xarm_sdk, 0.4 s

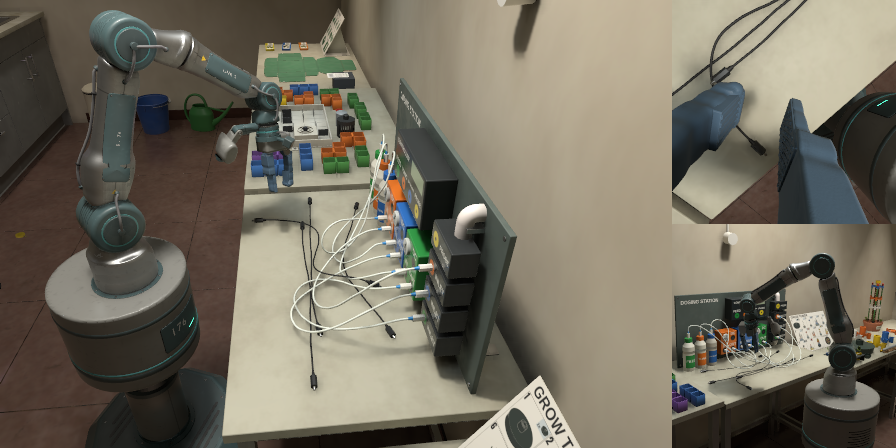R 308 330 169, 15 -20 -97, -55 -83 9, 34. Base. Camera 821 -759 849, -24 79 -56, 96 30 1
arm.set_servo_cartesian([307.6, 329.6, 169.0, 174.7, -13.8, -32.4])
arm.set_gripper_position(321)
base.move(0.0, 0.0, 0.0)

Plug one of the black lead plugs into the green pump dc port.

arm.set_servo_cartesian([287.6, 348.3, 150.2, 169.6, -11.0, -15.3])
base.move(0.1, 0.1, 0.0)
